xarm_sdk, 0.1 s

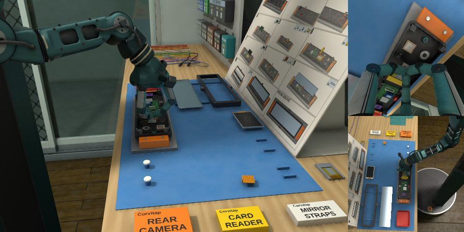R 240 219 38, 0 0 -100, -85 -52 0, 1, tips 0 -9 137, 8 5 136, -7 4 137. Base. Camera 594 -423 370, -37 83 -41, 92 40 -2
arm.set_servo_cartesian([240.0, 218.6, 38.3, 179.8, -0.2, -58.5])
arm.set_gripper_position(8)
arm.move_thumb(0.0, -9.1, 136.7)
arm.move_index(8.5, 4.9, 136.5)
arm.move_middle(-7.0, 4.1, 137.0)
base.move(0.0, 0.0, 0.0)

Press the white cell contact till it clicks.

arm.set_servo_cartesian([241.7, 217.6, 39.2, 180.3, 0.0, -53.5])
arm.set_gripper_position(0)
arm.move_thumb(0.0, -4.1, 136.7)
arm.move_index(4.5, 1.9, 136.5)
arm.move_middle(-3.3, 1.8, 136.8)
base.move(-0.1, 0.0, 0.0)
